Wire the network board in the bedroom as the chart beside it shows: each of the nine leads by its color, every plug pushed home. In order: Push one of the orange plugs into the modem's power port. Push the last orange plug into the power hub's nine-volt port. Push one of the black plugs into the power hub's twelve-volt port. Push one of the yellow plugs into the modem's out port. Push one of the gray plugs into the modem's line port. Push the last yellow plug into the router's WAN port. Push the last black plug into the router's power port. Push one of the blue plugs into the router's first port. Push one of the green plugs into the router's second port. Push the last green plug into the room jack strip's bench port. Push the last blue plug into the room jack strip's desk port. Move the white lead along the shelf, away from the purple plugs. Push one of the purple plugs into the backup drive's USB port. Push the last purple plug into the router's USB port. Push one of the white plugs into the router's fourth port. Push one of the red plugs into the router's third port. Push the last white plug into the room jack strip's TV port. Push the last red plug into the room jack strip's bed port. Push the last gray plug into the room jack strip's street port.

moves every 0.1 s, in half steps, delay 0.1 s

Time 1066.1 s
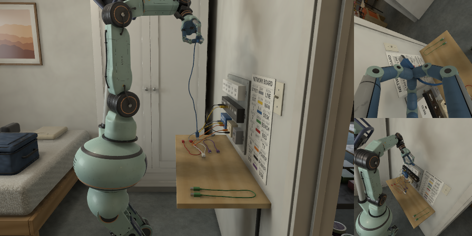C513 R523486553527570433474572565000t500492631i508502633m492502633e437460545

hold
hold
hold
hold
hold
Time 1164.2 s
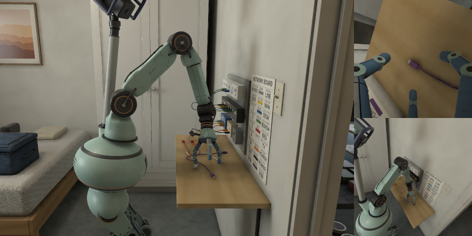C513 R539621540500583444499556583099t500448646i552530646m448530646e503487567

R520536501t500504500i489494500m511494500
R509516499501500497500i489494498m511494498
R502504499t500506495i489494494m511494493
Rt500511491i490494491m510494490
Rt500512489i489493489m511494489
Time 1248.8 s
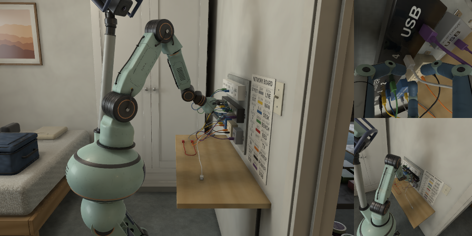C513 R567580606583551523448585503029t500478633i520512633m480512633e481475558

R494498499
R484490498
R472480497
R459470496500498500500
R448464498498496501500
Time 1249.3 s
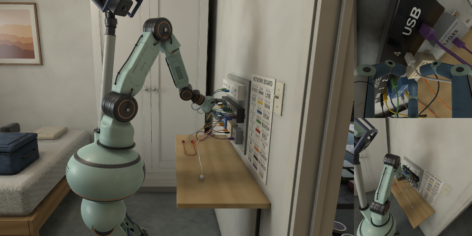C513 R563577605583551523448585503028t500478633i519511633m481511633e478473556

R443470511492494506500
R441480527486490507500
R446492534484488508500
R450498533484486508500
R455502530485486510500
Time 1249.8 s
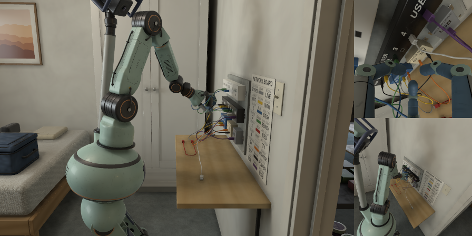C513 R548571610579556524444583491028t500478633i519511633m481511633e467467551

R456504527485486510500
R458506528486486512500
R462508525486486512500
R465510523486486512500
R467512522486486512500
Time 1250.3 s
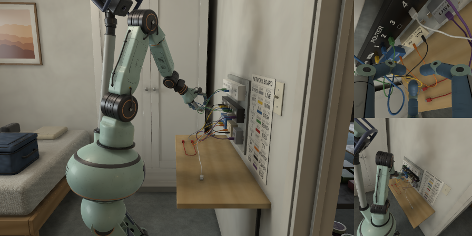C513 R536573617570566525439575473028t500478633i519511633m481511633e464466551

R467514522486486512500
R467516522488486511500
R468518521488484511500
R470520520486484512500
R472522519489484512500
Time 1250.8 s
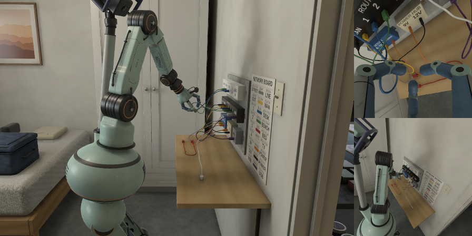C513 R527577623560576525437564456028t500478633i519511633m481511633e463466553

R470524520489482512500
R469526518491480511500
R470528520492480513500
R473532520493478512500
R473534520493474512500
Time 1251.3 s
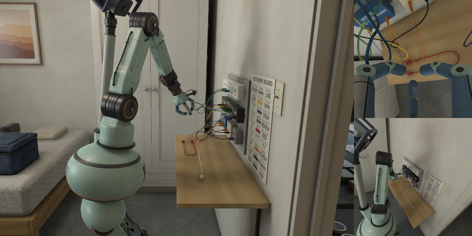C513 R518584628547585526440552439028t500478633i519511633m481511633e464468557

R471538522496470512500
R471544522499468510500
R471546522503466508500
R472548519504464507500
R478538514504470507500
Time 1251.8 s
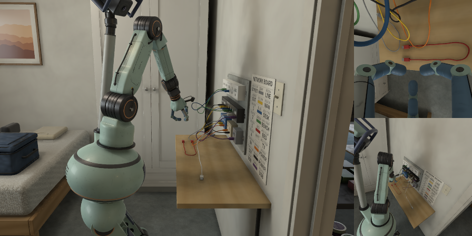C513 R510595635530589534455545423028t500478633i519511633m481511633e468472563

R484528508505478504500
R486524507503482505500
R486524507505484504500
R482534509507478503500
R474546512508470502500
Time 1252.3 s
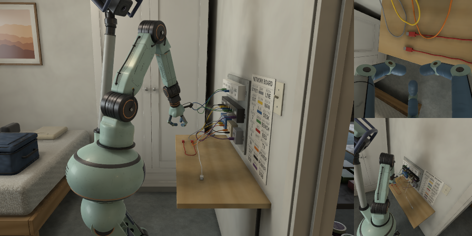C513 R505603638518589543470546417028t500478633i519511633m481511633e473475567

R471556514510466501500
R471560517512466499500
R473562518512468499500
R479566516512472499500
R508552519507482500500
